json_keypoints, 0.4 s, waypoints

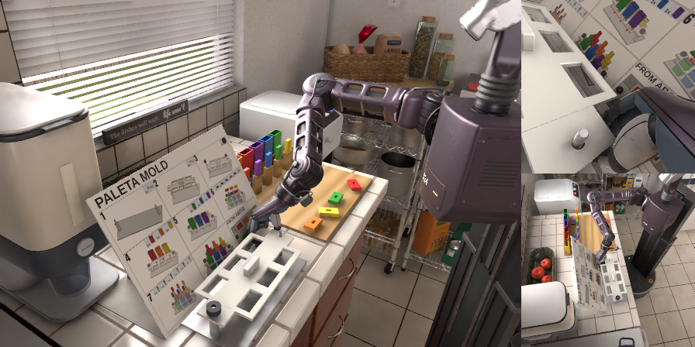R 471 -41 24, -1 24 -97, 100 5 0, 20, tips 13 23 104, 21 56 105, 5 55 105, -8 33 51, -18 33 46. Base. Camera 473 739 643, 2 -88 -48, -100 -4 3
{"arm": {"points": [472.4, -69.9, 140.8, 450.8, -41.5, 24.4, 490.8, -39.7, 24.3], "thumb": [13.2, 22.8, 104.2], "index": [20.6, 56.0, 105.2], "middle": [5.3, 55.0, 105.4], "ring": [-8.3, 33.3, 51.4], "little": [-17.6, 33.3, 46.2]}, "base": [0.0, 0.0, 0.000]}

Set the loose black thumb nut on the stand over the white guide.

{"arm": {"points": [470.4, -72.7, 145.9, 456.0, -44.0, 29.6, 481.5, -42.8, 29.6], "thumb": [14.8, 42.4, 97.8], "index": [18.9, 45.3, 102.2], "middle": [4.9, 44.2, 101.3], "ring": [-8.3, 33.3, 49.4], "little": [-17.5, 33.3, 45.2]}, "base": [0.1, -0.4, 0.001]}
